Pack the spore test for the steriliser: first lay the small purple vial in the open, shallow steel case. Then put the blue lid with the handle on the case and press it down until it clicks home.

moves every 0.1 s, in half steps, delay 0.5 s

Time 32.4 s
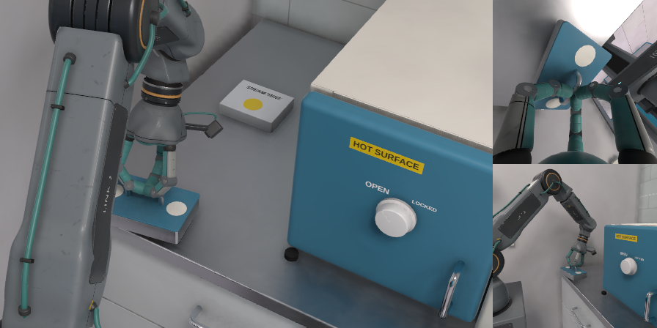C541 R466715482485591461472459413002t500488631i506505632m496505632e464612443

hold
hold
hold
hold
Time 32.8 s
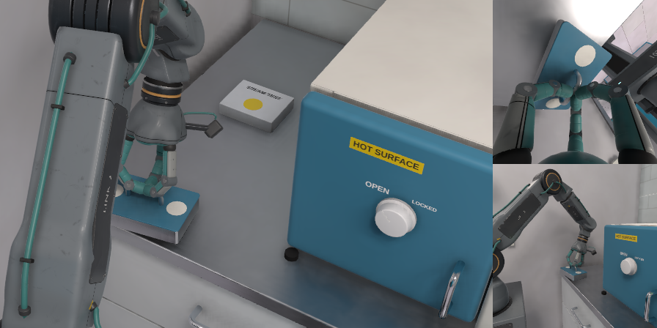C541 R466715482485591461472459413002t500488631i506505632m496505632e464612443

R501502498
R501506498
R501510498
R501510498
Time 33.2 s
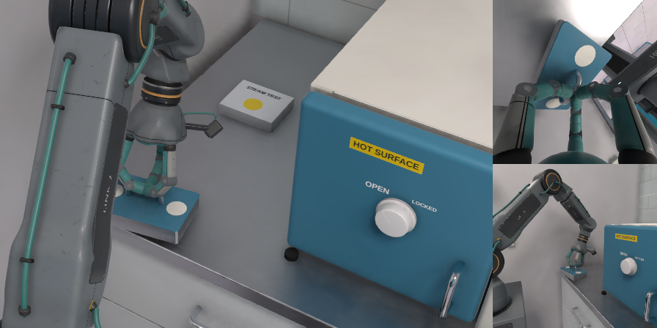C541 R466715482485591461472459413002t500488631i506505632m496505632e464612443

R500508497
hold
R501498498
hold
hold
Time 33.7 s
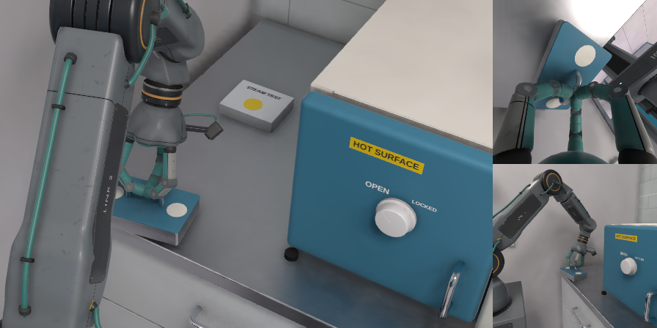C541 R466716482485591461472459413002t500488631i506505632m496505632e464612443

Rm514490486
R500494500t500504499i494495495m505495495
R500490500t500486508i513506507m486506507
R502488501t500473512i528514512m471515512
R502486501t500471510i529515511m470515510
R503484503t500482505m478512506
R503478505t500494501m490505501
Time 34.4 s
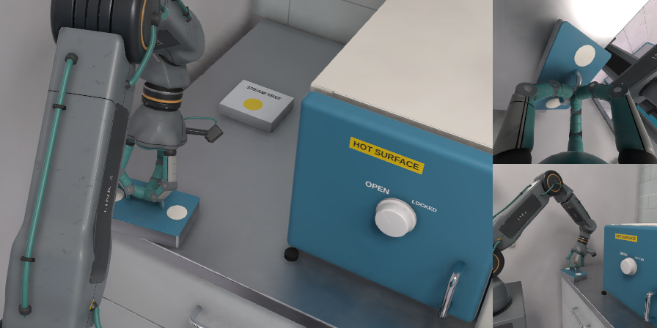C541 R466717482485591461472459413002t500488631i506505632m496505632e464613444

R505470507
R505456510
R507442514
R508424518
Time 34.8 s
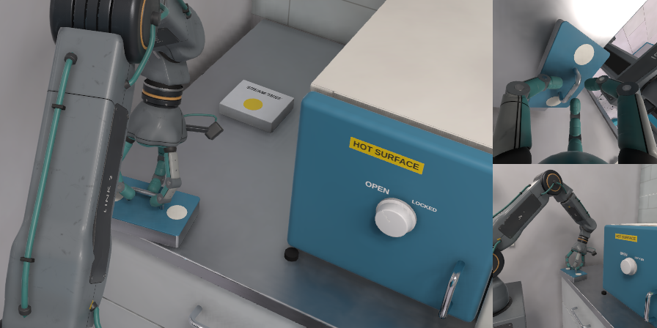C541 R466715482485591462472459413056t500462643i530518643m470517643e464612443

R510412519
R508406521
R510408519
R508418518
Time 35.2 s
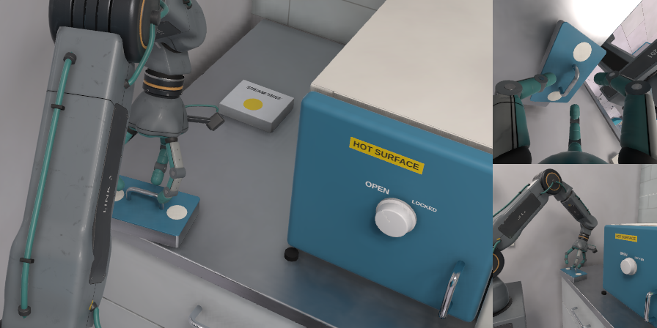C541 R467710484485591462472459413066t500459643i536521643m464520643e464611442

R508432515
R505454510
hold
hold
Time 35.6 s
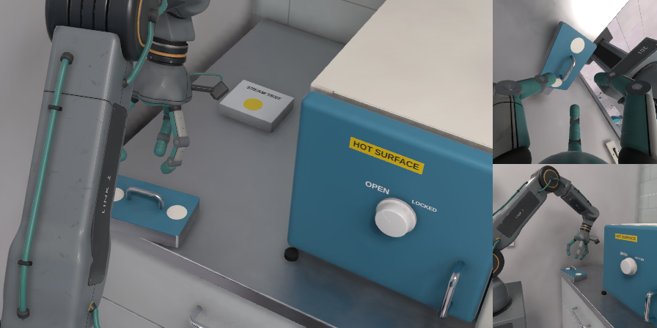C541 R468698487485591462472459413066t500459643i536521643m464520643e464609440

hold
hold
hold
hold
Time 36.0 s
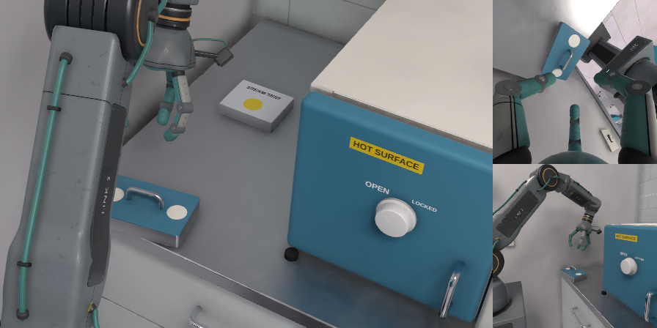C541 R469686490485591462472459413066t500459643i536521643m464520643e464608439

hold
hold
hold
hold
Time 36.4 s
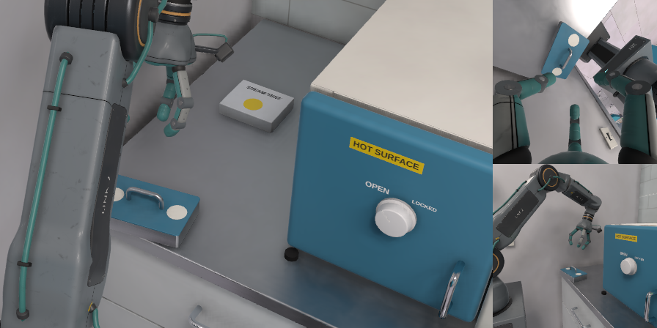C541 R469685490485591462472459413066t500459643i536521643m464520643e464608439

hold
hold
hold
hold
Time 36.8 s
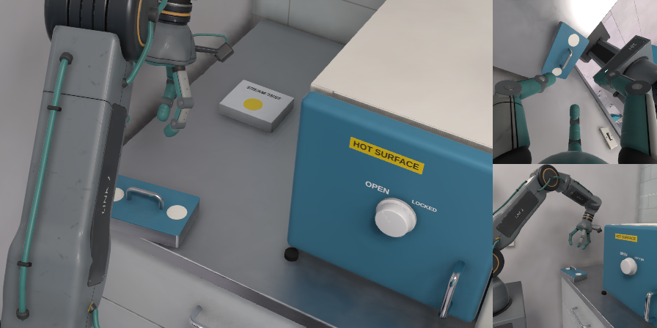C541 R469685490485591462472459413066t500459643i536521643m464520643e464608439

done
